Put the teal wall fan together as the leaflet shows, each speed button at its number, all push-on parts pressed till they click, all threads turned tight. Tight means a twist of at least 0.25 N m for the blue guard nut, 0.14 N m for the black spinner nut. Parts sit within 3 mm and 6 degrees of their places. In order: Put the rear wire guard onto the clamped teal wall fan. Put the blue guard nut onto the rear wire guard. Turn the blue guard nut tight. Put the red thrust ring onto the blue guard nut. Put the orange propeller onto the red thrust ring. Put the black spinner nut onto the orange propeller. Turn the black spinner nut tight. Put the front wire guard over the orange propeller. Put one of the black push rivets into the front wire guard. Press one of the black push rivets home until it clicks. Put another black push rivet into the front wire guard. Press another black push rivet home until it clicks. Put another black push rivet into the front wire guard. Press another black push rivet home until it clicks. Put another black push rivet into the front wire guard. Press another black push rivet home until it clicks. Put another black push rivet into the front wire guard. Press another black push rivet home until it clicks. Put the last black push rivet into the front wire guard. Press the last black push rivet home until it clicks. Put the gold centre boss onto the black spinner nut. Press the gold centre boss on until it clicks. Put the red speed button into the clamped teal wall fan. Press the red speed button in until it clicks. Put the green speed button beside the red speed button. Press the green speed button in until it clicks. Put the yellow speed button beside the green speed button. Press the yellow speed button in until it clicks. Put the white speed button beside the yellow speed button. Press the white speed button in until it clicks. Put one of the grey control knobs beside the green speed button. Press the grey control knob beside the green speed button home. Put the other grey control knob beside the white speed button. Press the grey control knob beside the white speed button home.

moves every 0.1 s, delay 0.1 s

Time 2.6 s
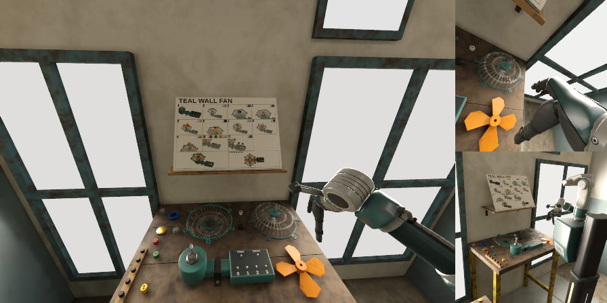C520 R575599351504600498529501596096t515488623i521606624m504606625r487607622l472604602e619582280 E517522

R499522504e512513482
R499519504e512511483
R499513504e511508484
R498506504
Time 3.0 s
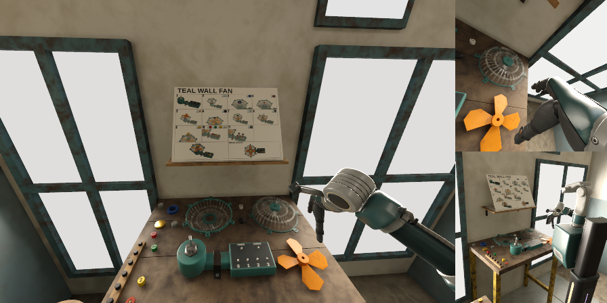C520 R575598350505600498529500596096t515488623i521606624m504606625r487607622l472604602e619582280 E517522

hold
hold
hold
hold
E498500
